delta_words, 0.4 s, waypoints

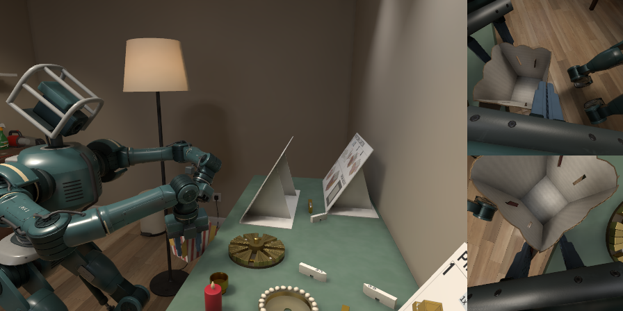R -136 452 787, -3 96 27, 94 -6 34, 44. L -168 410 911, -40 72 -57, -74 11 66, 1. Base. Camera 1291, 0 22 98, 100 1 0

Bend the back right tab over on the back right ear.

R left 2 down 2 near 8 cw 5 tipleft 1 close 1 L down 1 tipaway 0 close 1 B500500500
